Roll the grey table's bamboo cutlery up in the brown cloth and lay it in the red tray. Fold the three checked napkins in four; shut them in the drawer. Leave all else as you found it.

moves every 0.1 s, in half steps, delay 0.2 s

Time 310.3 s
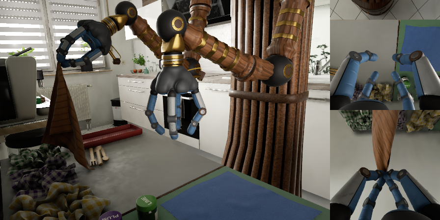C513 R419496432433555450510441420007t500486677i507498674m501513675r490501675e530513532 L504550406500600500599500485064t500542679i542500679m500458679r458500679e595515449

R509486496498500502500
R509484494e497490475
R509486494498500502500
R509486494
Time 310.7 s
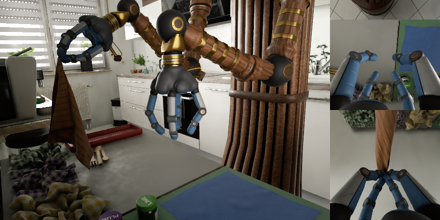C513 R421493430432553450512440421007t500486677i507498674m501513675r490501675e530513531 L504550406500600500599500485064t500542679i542500679m500458679r458500679e595515449

R509486496
R509486496498500502500
R511486496
R511486496500500502500
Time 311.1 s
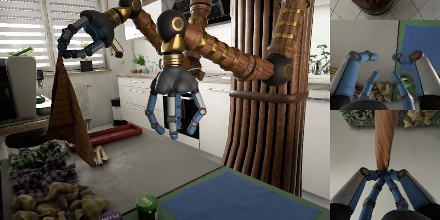C513 R423489428432552449512439421007t500486677i507498674m501513675r490501675e530512529 L504550406500600500599500485064t500542679i542500679m500458679r458500679e595514449

R511486496
R509486496498500502500
R509486496
R509488498
